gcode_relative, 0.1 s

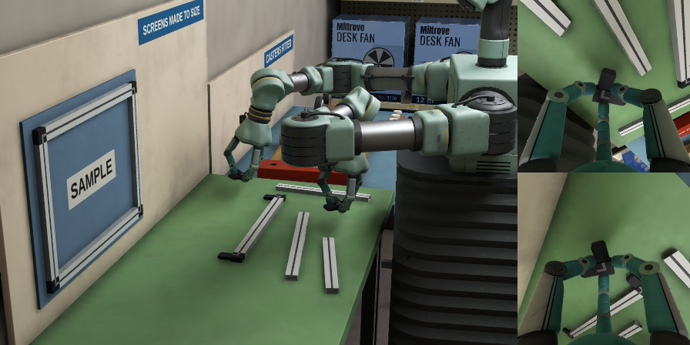R 603 -136 910, 26 3 -96, -97 0 -26, 25, tips 0 -21 146, 18 10 146, -18 10 146. L 344 35 911, 16 -10 -98, 98 -12 17, 25, tips 0 20 146, 19 -10 146, -18 -11 146. Base. Camera 241 1811 1581, 15 -93 -32, -99 -16 0

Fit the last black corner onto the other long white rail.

T1 G91 G1 X-11.6 Y5.1 Z0.9 A-0.7 B-1.2 C2.9 S10.5
T2 G91 G1 X5.5 Y23.0 Z0.4 A1.1 B-0.7 C-2.0 S10.7
